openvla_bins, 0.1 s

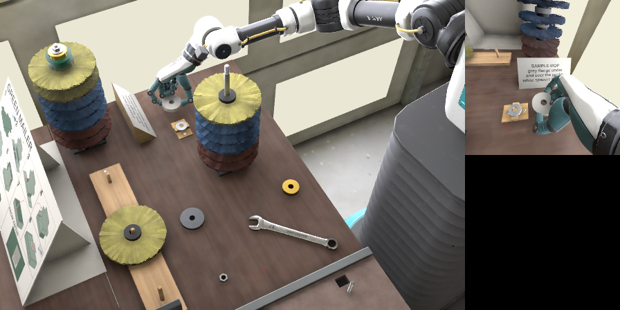R -164 -132 1597, -1 92 40, -100 -1 -1, 29, tips 16 16 109, 16 77 110, 6 44 64, -10 41 57, -21 41 52. Base. Camera 1242, 0 -59 -81

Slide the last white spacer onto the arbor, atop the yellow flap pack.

130 123 111 128 121 118 38 128 128 128 128 128 128 128 128 128 128 128 128 128 128 128 128 128 128
